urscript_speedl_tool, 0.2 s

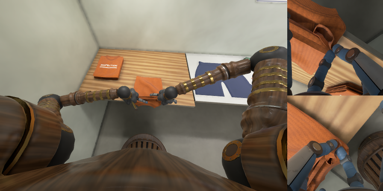R 177 765 404, 3 94 35, -30 35 -89, 0, tips 0 -7 180, 116 0 177, 0 13 179, -116 0 177. L -90 764 406, 11 93 35, -30 36 -88, 0, tips 0 6 181, 123 0 175, 0 -13 181, -116 0 177. Base. Head 5 60. Camera 1630, 0 87 50, 100 0 0

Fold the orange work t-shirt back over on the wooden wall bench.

speedl(in_tool([-0.020, 0.021, 0.003, 0.12, 0.02, 0.03]), a=5) # right
rq_move(255) # right
set_thumb([0.000, 0.000, 0.000]) # right
set_index([0.000, 0.000, 0.000]) # right
set_middle([0.000, 0.000, 0.000]) # right
set_ring([0.000, 0.000, 0.000]) # right
speedl(in_tool([0.027, 0.005, 0.006, 0.12, -0.01, 0.00]), a=5) # left
rq_move(255) # left
set_thumb([0.000, 0.000, 0.000]) # left
set_index([0.000, 0.000, 0.000]) # left
set_middle([0.000, 0.000, 0.000]) # left
set_ring([0.000, 0.000, 0.000]) # left
set_base([0.000, 0.000, 0.00])
set_head([0.00, 0.00])
